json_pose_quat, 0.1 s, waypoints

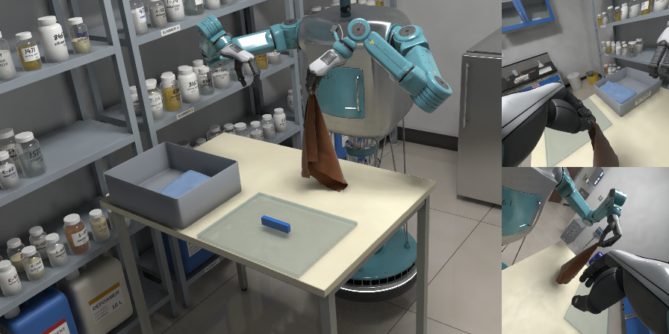R 457 -143 344, -1 12 -99, -5 99 12, 28, tips 15 25 124, 21 68 125, 4 69 125. L 454 106 352, -4 -45 -89, -99 15 -3, 0, tips 13 -43 125, 22 -48 125, 7 -50 127. Base. Camera 1858 1116 953, -66 -61 -44, -63 76 -12
{"right": {"position": [0.457, -0.143, 0.344], "rotation": [0.004, 0.024, -0.998, -0.061], "gripper": 0.028, "thumb": [0.015, 0.025, 0.124], "index": [0.021, 0.068, 0.125], "middle": [0.004, 0.069, 0.125]}, "left": {"position": [0.454, 0.106, 0.352], "rotation": [0.167, 0.631, -0.740, 0.164], "gripper": 0.000, "thumb": [0.013, -0.043, 0.125], "index": [0.022, -0.048, 0.125], "middle": [0.007, -0.050, 0.127]}, "base": [0.000, 0.000, 0.000]}

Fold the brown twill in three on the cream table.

{"right": {"position": [0.457, -0.165, 0.354], "rotation": [0.002, -0.004, -0.996, -0.088], "gripper": 0.029, "thumb": [0.015, 0.026, 0.125]}, "left": {"position": [0.444, 0.095, 0.377], "rotation": [0.141, 0.550, -0.812, 0.138], "thumb": [0.019, -0.075, 0.110], "index": [0.018, -0.030, 0.116], "middle": [0.005, -0.037, 0.119]}, "base": [0.001, -0.001, 0.000]}
